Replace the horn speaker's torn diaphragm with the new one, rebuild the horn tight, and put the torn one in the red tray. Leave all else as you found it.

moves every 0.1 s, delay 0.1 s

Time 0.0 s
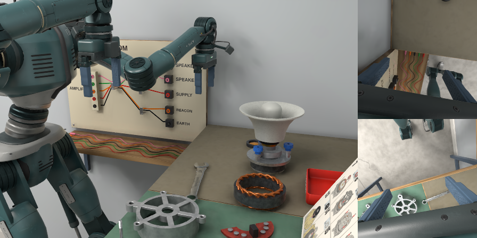C519 R449559480500600500542500591110e410516417 L520581573501600500458500409110e468558528

hold
R500497500 L500497500
R500491500e500491500 L500491500e500491500
R500482500e500482500 L500482500e500482500
R500475500e500476500 L500475500e500476500
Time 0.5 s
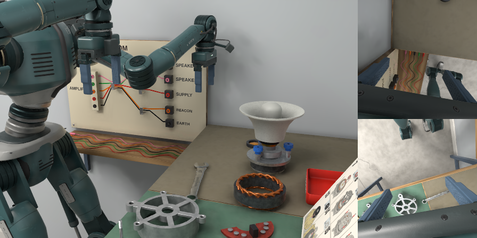C519 R449556480500600500542500591110e410515417 L520578573501600500458500409110e468556528

R500472500e500475501 L500472500e501474500
R500475500e500476501 L500474500e501476500
R500479500e500479500 L500479500e500479500
R500480500e500480500 L500481500e500480500
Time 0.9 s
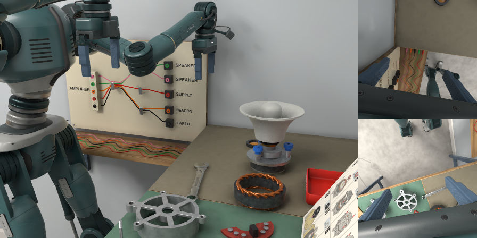C519 R449546480500600500542500591110e410505418 L520568573501600500458500409110e469546528

R500483500e500482500 L500484500e499482500
R500490500e500486499 L500490500e498487500
hold
hold
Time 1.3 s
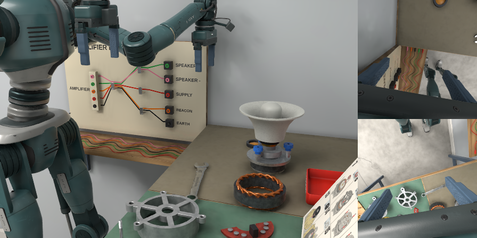C519 R449540480500600500542500591110e410497417 L520562573501600500458500409110e468539528

hold
hold
hold
B500498501
B501495503
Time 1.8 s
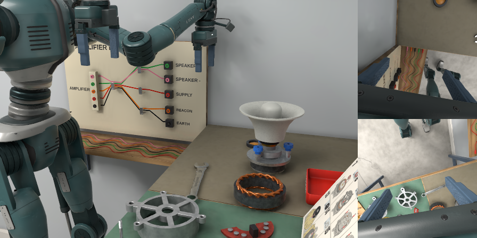C519 R449540480500600500542500591110e410497417 L520562573501600500458500409110e468539528

B503490505
B504485508
B505480510
B506476512
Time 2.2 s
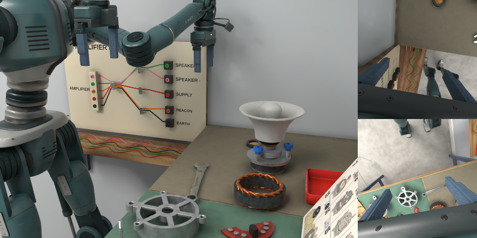C519 R449540478500600500541500591110e411497414 L519562572501600500459500409110e468539525

B507472514
B508469516
B508466518
B509464519
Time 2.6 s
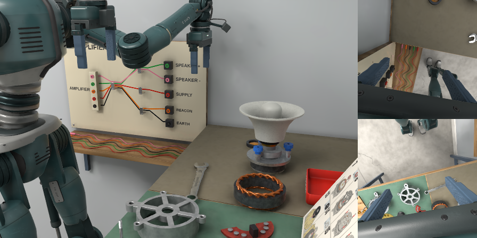C519 R449540469500600500537500593110e414497404 L515562566501600500463500407110e466539518

B510462520
B510461520
B510461520
B510461520
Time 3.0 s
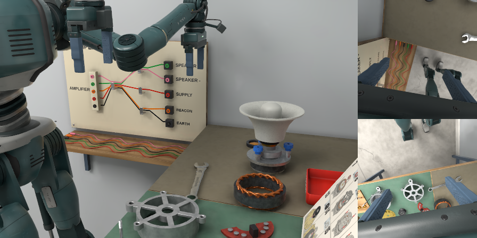C519 R450540457500600500532500595110e418497390 L511562558501600500468500405110e464539507

B510463520
B509464519
B508466518
B508469516
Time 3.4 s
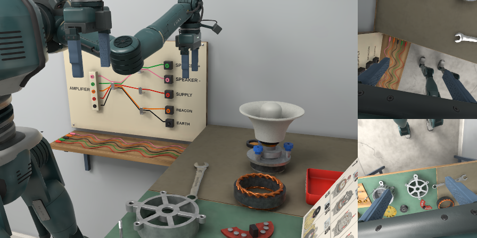C519 R451540445500600500526500597110e424497377 L506562549501600500474500403110e463539496

B507473514
B506476512
B505480510
B504485508
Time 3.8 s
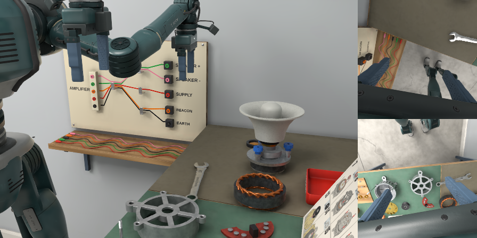C519 R453540436500600500522500598110e428497367 L503562542501600500478500402110e462539487

B502490506
B501495503
B501498503
B502499508
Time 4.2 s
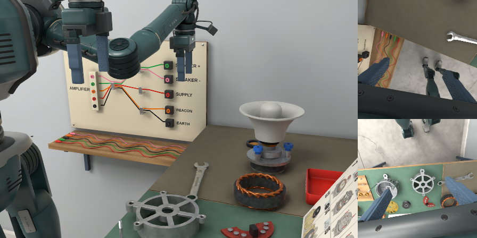C519 R454540433500600500520500598110e430497363 L502562540501600500480500402110e462539484

B503498516
B504496525
B505495534
B507494542
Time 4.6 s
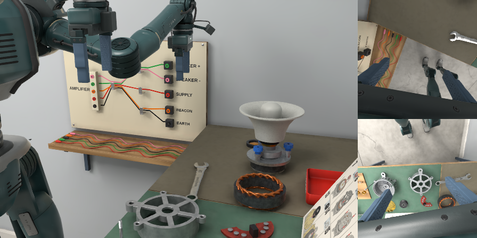C519 R456540435500600500516500599110e436497364 L500562544501600500484500401110e462539486

B508493550
B510492556
B511491563
B512490568
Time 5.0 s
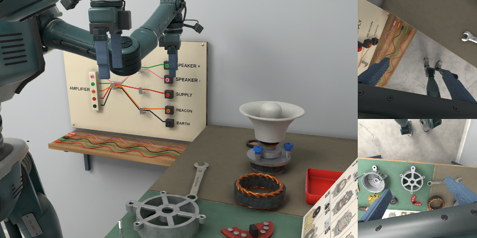C519 R463540444500600500502500600110e453497371 L491562557501600500498500400110e462539495

B512490575
B513489578
B514489581
B515489583
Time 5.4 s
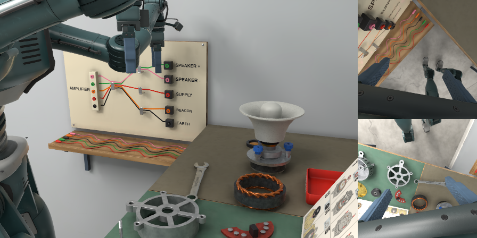C519 R471540458500600500481500598110e476497384 L475562575500600500519500402110e459539508

B515489586
B515488588
B515488587
B515488586
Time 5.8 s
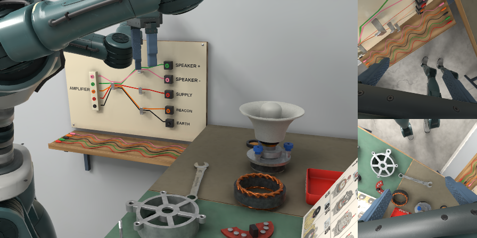C519 R477540476500600499458500591110e500497406 L452562591500600500542500409110e453539522

B515489585
B514489581
B513490577
B512490573
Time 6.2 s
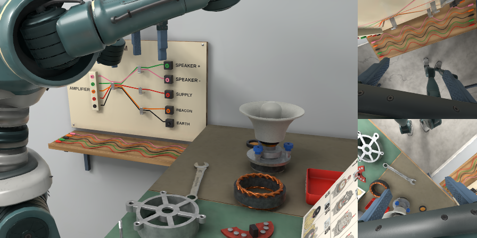C519 R478540495500600499437500578110e517497433 L426562600500600500563500422110e444539533

B512491568
B511491563
B510492557
B508493550
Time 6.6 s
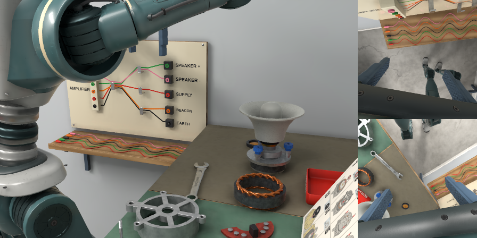C519 R475540510500600499423500564110e526497457 L404562603500600501577500436110e434539541

B507494542
B506495534
B504496526
B503498517
